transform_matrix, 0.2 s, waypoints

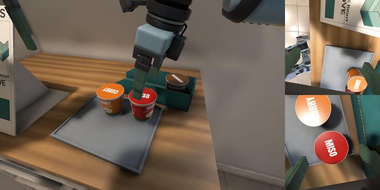R 497 6 1005, 8 21 -97, 93 -37 0, 91. L 450 274 1083, 0 0 -100, 93 -37 0, 110. Base. Head 3 38. Camera 247 4 1160, 79 4 -62, 5 -100 0
right matrix: 0.357 0.930 0.084 0.497 0.906 -0.366 0.213 0.006 0.229 0.000 -0.973 1.005; gripper: 0.091
left matrix: 0.375 0.927 0.001 0.450 0.927 -0.375 0.000 0.274 0.000 0.001 -1.000 1.083; gripper: 0.110
base: 0.000 0.000 0.000
head: 0.050 0.664

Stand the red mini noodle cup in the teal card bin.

right matrix: 0.364 0.928 0.083 0.497 0.902 -0.373 0.217 0.007 0.232 -0.004 -0.973 1.005
left matrix: 0.375 0.927 0.000 0.450 0.927 -0.375 0.000 0.274 0.000 0.000 -1.000 1.083
